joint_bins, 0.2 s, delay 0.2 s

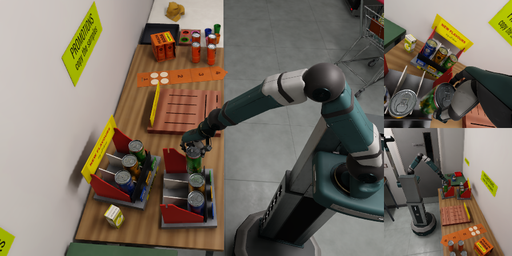R joints 97 34 106 11 6, 12 -560 1164, 8 13 -99, -20 -97 -14, 42, tips 15 8 124, 16 86 125, 6 45 63. Torso joints 890. Base. Camera 620 -409 2110, -60 -15 -78, -24 97 -1

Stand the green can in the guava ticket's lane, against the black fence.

128 137 128 120 128 71 128 128 128 128 128 128 128 128 128 128 128 128 128
